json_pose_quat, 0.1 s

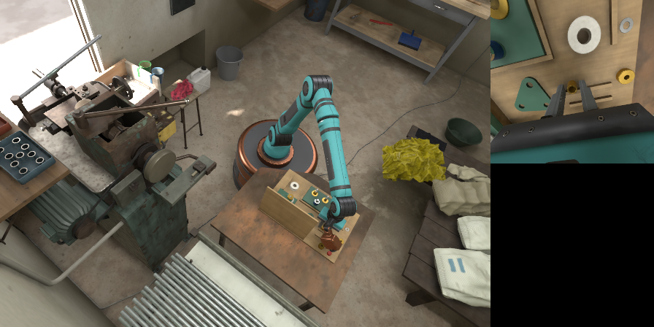R 568 505 832, 1 0 -100, 1 100 0, 28. Base. Camera 1303 383 2077, -52 -25 -82, -58 80 13
{"arm": {"position": [0.568, 0.505, 0.832], "rotation": [0.003, 0.004, 1.000, -0.001], "gripper": 0.028}, "base": [0.000, 0.000, 0.000]}

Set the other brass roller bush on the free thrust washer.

{"arm": {"position": [0.567, 0.505, 0.831], "gripper": 0.000}}
